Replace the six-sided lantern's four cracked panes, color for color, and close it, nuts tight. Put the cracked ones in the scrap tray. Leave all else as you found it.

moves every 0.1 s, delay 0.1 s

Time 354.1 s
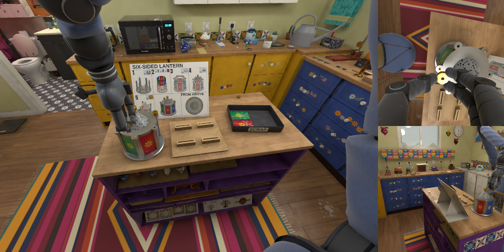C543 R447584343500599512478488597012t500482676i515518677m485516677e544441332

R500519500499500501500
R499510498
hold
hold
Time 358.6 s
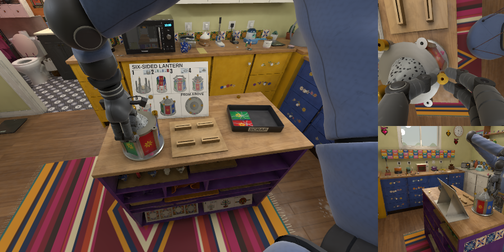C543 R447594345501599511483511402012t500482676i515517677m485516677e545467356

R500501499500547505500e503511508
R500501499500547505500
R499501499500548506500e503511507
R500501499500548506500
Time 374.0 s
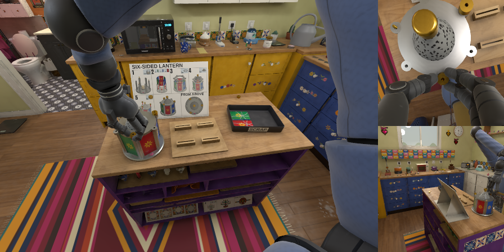C543 R447594344499599513594505466011t500483676i515516677m485517677e542455346

R499498499500548506500t500510496i500495498m500494499e503510510
R499499499500548506500
R499499498500547506500t500509496m500495498e503511510
R500499498500548506500i500496499m500495499
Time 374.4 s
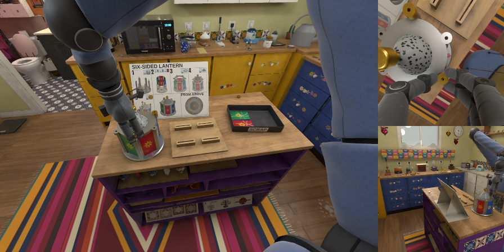C543 R447594345500599512546511412012t500482676i515516676m485517677e544459350

R500499498500547506500t500508497e503511509
R499499498500546505500t500509496
R499499498500546505500i500497499e502510508
R499499498500545506500t500509497m500496499
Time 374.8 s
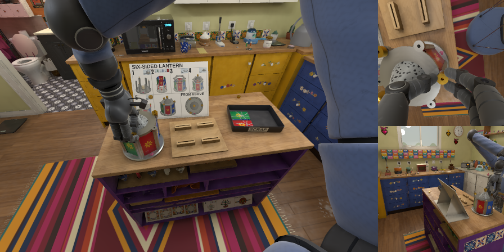C543 R447594344501599512474511404012t500481676i515515676m485516678e545463354

R499499498500545506500e504511509
R499499498500546505500
R499499497500546505500t500508496i500499500m500497498e503510508
R499499497500546506500t500507497
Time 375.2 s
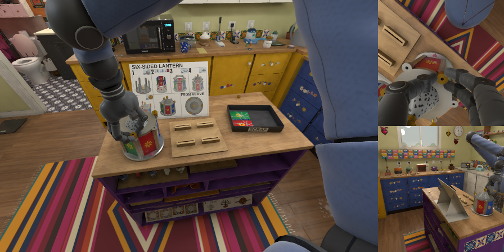C543 R448594344501599511417507444012t500481677i515515676m485516678e546468357

R499499497500546506500e504511508
R499499497500546505500t500509497i500498500
R498499497500545505500t500511496i500496499m500495498e502510507
R498499497500545506500
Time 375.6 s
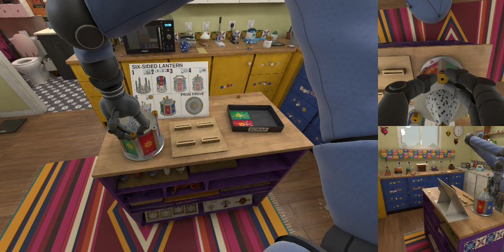C543 R448594344500599511401499512012t500482676i515516676m485517677e547472360

R498499497500538505500m500494498e502508506
R498500498500520502500
R498499498500505501500t500509497
Rt500508497i500496499
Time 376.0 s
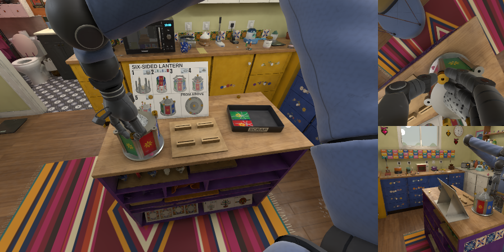C543 R448594343500599511416494554012t500483676i515516677m485517678e548474361

Rm500495498
Rt500505498i500498499m500497499
R498498499t500501500i500499500m500499500
R498496499500492499500t500499500i500501500m500501500
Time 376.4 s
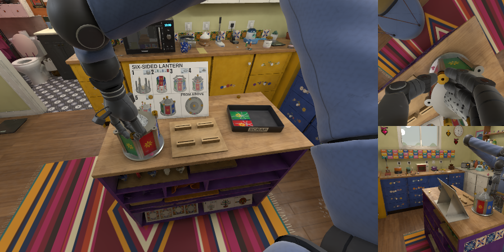C543 R448594343499599511416494554013t500482676i515516677m485518678e548474361

R498495499500474497500t500498500i500503500m500503500e500493495
R499494499501460495500t500497500i500504500m500504500e500489492
R499492500501455494500t500495499i500505500m500505500e501489492
R499492500500454494500t500495500i500504501m500504500e501489492
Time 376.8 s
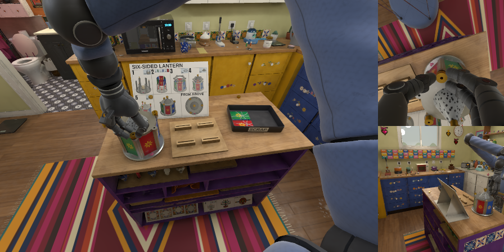C543 R448591344500599511400500504021t500477676i515520677m485521678e548469358

R499494500500454494500i500503501e501489493
R499496500501454495500t500499500i500503501e500491493
R499498500501454495500m500501500e499492494
R499499500500454494500
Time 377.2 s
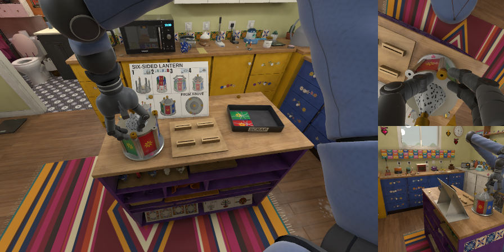C543 R448590344500599511422507437027t500474676i515524678m485524678e547464355

R498499499500455494500e497492493
R498499499501455494500
R498498499501454495500e498492493
R498498499500454495500
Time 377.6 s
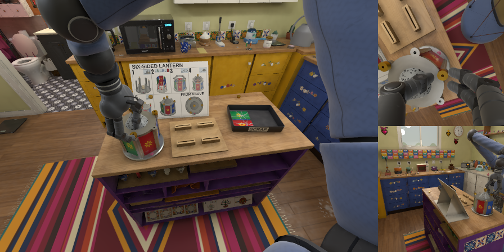C543 R447590344501599512483512402027t500474676i515524678m485524678e546460351

R499499499500453494500e498492493
R498500499500452494500
R497499498501453495500e498491492
R498499498501453495500
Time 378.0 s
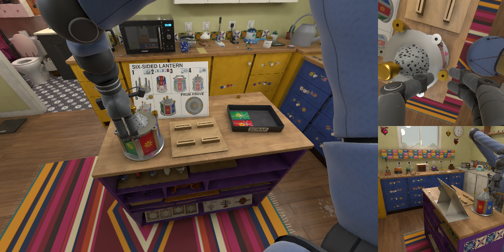C543 R447590344500599512554510416027t500474676i515524678m485524678e544456347

R499499498501452494500e498491492
R499499498500452494500
R499499498500452494500e499492491
R499499498500453495500
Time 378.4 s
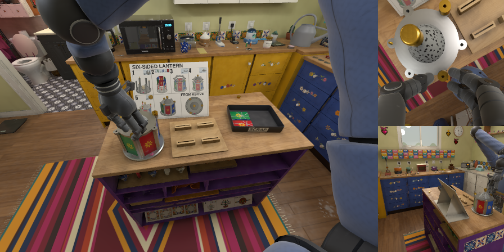C543 R446590344500599512597503475027t500474676i515524678m485524678e543451343

R499498497501453495500e499492491
R500499497501453494500
R500499497500452494500e498492491
R500499498500453494500
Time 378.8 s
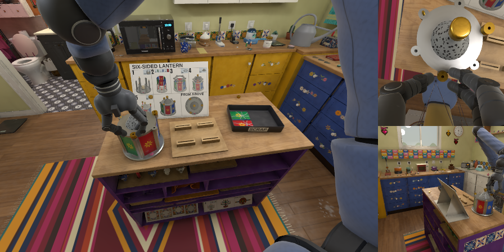C543 R446590343499599512588495547027t500474676i515524678m485524678e542447338

R500499498500454494500
R500500498500454495500e498493492
R500503499500453495500
R501506499501452494500
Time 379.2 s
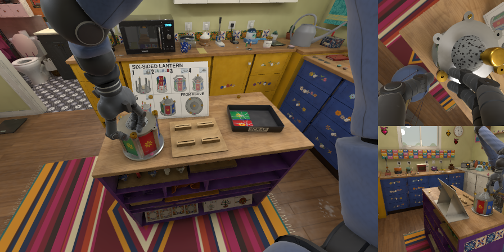C543 R447591343499599511534490593027t500474676i515524678m485524678e541444334

R500507499501453494500e493496493
R500506499500454495500e494495492
R500503499500469496500e496497496
R500500499500489498500
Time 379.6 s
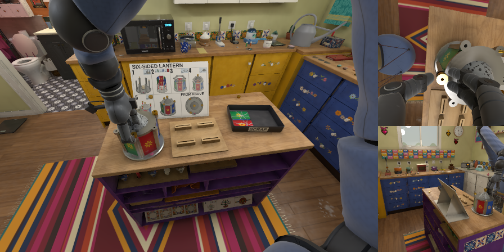C543 R447594343499599511472489595027t500474676i515524678m485524678e538441331

R499499499500498500500
R499499499
Rt500502500i500498500m500498500
Rt500504500i500495500m500495500
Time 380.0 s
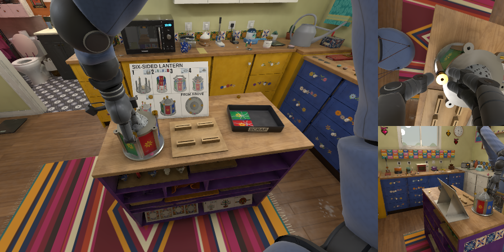C543 R447594343499599511470489595027t500475676i515524678m485524678e538441331

R499499498500501500500t500504500
Rt500504500i500495500m500495500
R500500499500501500500t500501500i500499500m500499500
R499500499500516502500t500507497i500494498m500494498
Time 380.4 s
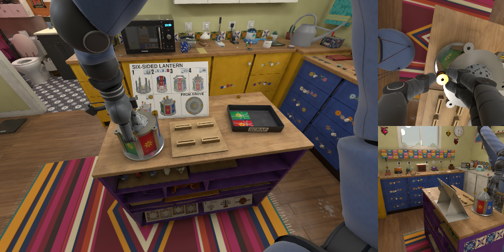C543 R447594343499599511471489595017t500479676i515519678m485520678e538442331

R498499499500535504500t500516493i500488495m500487495
R498499499500544505500t500517493i500486495m500485495e504509511
R498499499500545506500i500489496
R498498499500545506500e503508511
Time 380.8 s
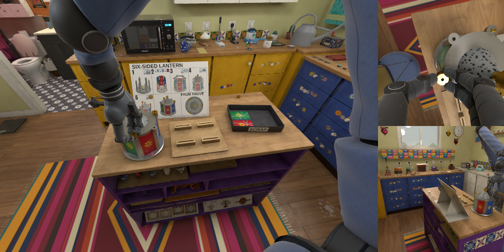C543 R447594343498599512532489594011t500483675i515515677m485517677e540445336

R498498499500547505500t500514495m500488496
R498499499500547505500t500512495i500491497m500489496e502510511
R498499499500547506500i500492497m500490496
R499498499500548506500t500510496i500493497m500491497e505510511
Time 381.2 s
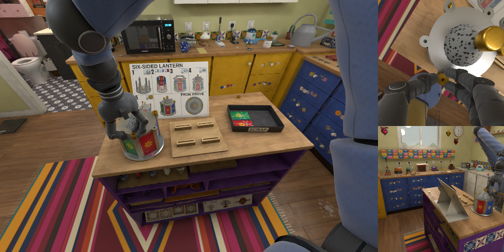C543 R447594344499599512587495549011t500483675i515515677m485517677e541449340

R499499499499548506500t500509496m500492497
R499499499500548506500i500494498m500493498e503510511
R499498499500547506500t500509497
R498499498500547506500t500509496i500495498e502510510
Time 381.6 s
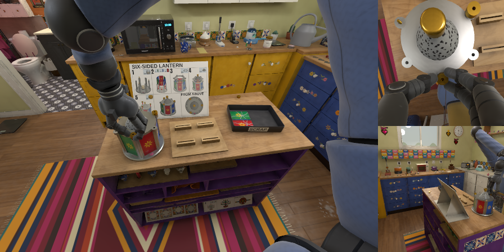C543 R447594344499599512597504477012t500482676i515516677m485517677e542453345

R499499499500548506500
R499499499500548506500e503510510
R499499499500548506500
R499499498500547506500
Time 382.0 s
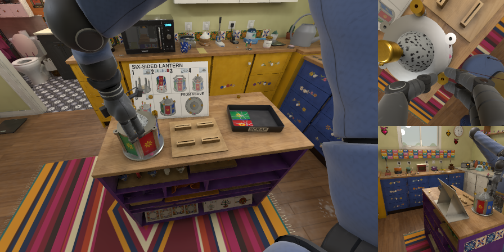C543 R447594345500599512555510417012t500482676i515515677m485517677e543458349

R499499498500547506500e503511509
R500499499499547505500t500509497i500494498m500494498
R500499498499547505500t500506498i500495499e503510509
R500499498500546505500i500496499m500497499
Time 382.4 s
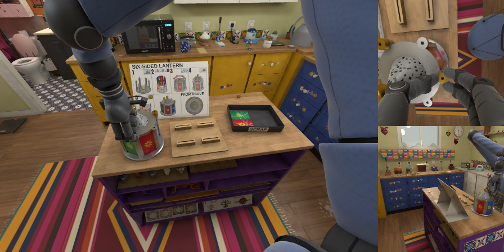C543 R447593345500599512485511402007t500484675i515513676m485514676e545462352

R500500497500546506500t500505498i500497499e503511509
R500500497500546506500t500505498i500498499m500498499
R500500497499546505500t500505499
R500501497499545505500i500498500m500497499e504512509
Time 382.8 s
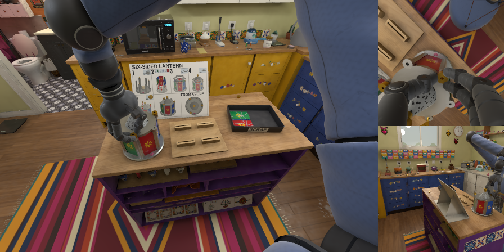C543 R448593344500599511424508436010t500482675i515514677m485516677e546466356

R499501497500545506500t500507498i500497499m500495498
R499501497500546506500e504511508
R499501497499546506500
R498501498499546506500i500498500e503512508
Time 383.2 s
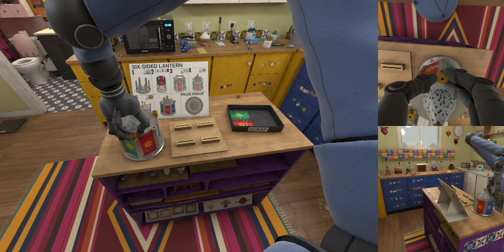C543 R448593344500599511400500501011t500482676i515512676m485519678e547470359

R498500499500546506500i500502501
R499499500500540505500
R499500501500523503500t500506498i500505502m500490497
Ri500502501
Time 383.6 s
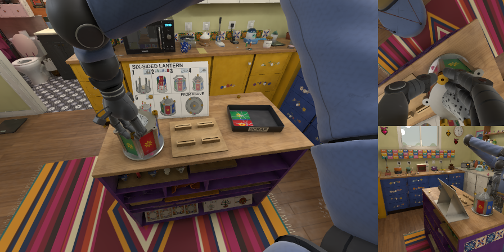C543 R448594343499599511415493553012t500481676i515513677m485519678e548474362

R499499499500501500500
Rm500492497
Rt500504498i500501500m500494498
R500498500t500501500i500500499m500499500
R500496500t500499500i500501500m500501500
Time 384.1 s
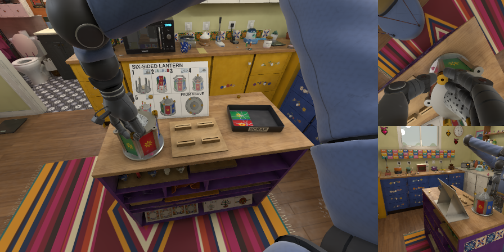C543 R448594343499599511416493554013t500481676i515513677m485519678e548474362

R499490499t500498500i500503500m500502500e502493496
R499483499t500497499i500504500m500503499e504486491
R500478499t500495500i500507500m500505500e506477484
R503473501500499500500t500492500i500511501m500507500e511471479
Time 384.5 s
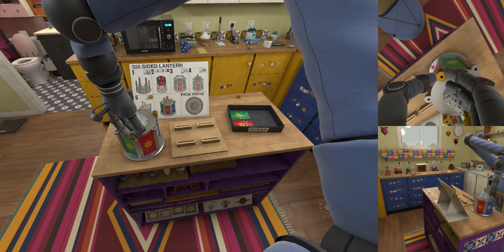C543 R448589343499599511416493554019t500478676i515517677m485522678e550467357

R510463509500496500500e523474480
R520463519499492500500i500506501e536484486
R532476530499487499500
R541493538499484499500i500502500
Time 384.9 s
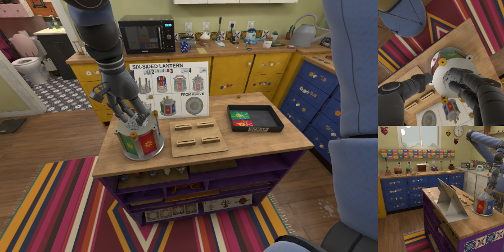C543 R455574350498599510411494546034t500471676i515526678m485528678e565459351

R544506540499483499500e550513504
R544513541499483499500i500501500e547515503
R543515540500483499500e543517503
R543515540500483499500e541517502
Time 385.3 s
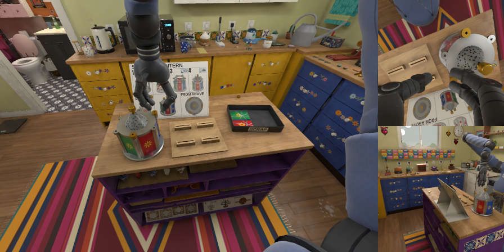C543 R474578368496600507402495521035t500471676i515528678m485528678e586466351

R544515540500483499500e538516500
R544516539500483499500e534516499
R544515540500483498500e530515499
R545515541500483498500e527516500
